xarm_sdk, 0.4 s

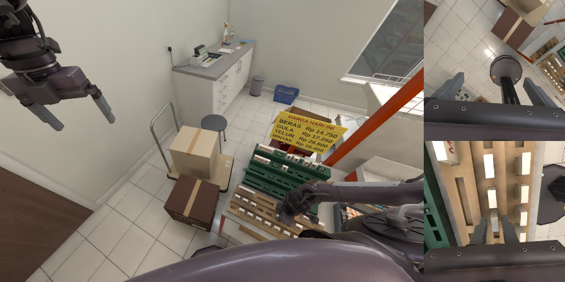R 236 -390 58, 0 0 -100, -76 65 0, 26. L 475 226 596, 0 0 -100, 0 -100 0, 110. Base. Head -14 48. Camera 132 -21 828, 65 -16 -74, -24 -97 0
right.set_servo_cartesian([235.5, -390.1, 58.4, 179.8, 0.1, -130.8])
right.set_gripper_position(199)
left.set_servo_cartesian([475.3, 226.4, 595.8, -180.0, 0.2, 0.0])
left.set_gripper_position(850)
base.move(0.0, 0.0, 0.0)
head.move(-13.7, 47.9)

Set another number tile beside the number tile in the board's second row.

right.set_servo_cartesian([235.2, -390.1, 56.0, 179.9, 0.2, -130.8])
left.set_servo_cartesian([474.7, 226.8, 596.0, -180.0, 0.1, 0.1])
